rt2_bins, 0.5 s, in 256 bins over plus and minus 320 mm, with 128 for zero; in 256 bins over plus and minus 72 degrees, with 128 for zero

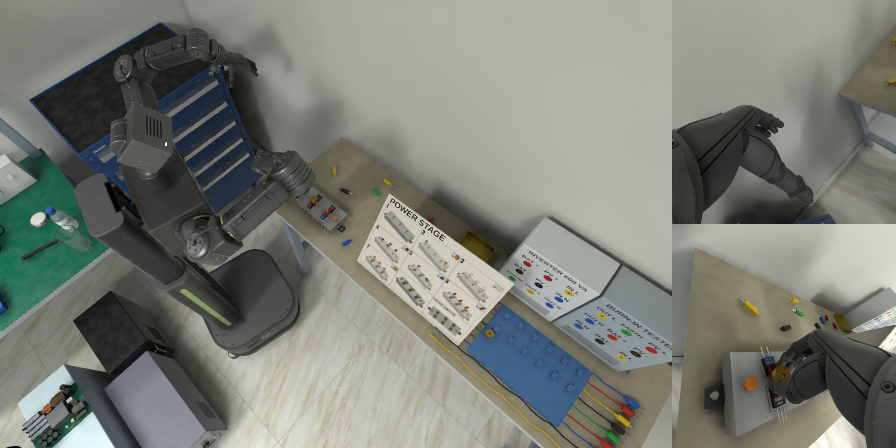R 431 -26 68, 0 0 -100, 86 -51 0, 17, tips 12 26 103, 17 54 105, 4 57 105, -10 52 103, -23 54 92. L 448 332 312, 0 0 -100, -100 0 0, 81, tips 13 10 103, 18 -89 104, 3 -90 105, -11 -90 102, -24 -88 86. Base. Camera 183 -784 1211, 21 42 -88, 83 -55 -7

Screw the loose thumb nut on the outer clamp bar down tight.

0 128 128 128 129 128 88 250 128 128 128 128 128 128 128 128 128 128 128 128 128 128 128 128 128 128 128 128 128 0 128 128 128 128 128 128 128 128 128 128 128 128 128 128 128 128 128 128
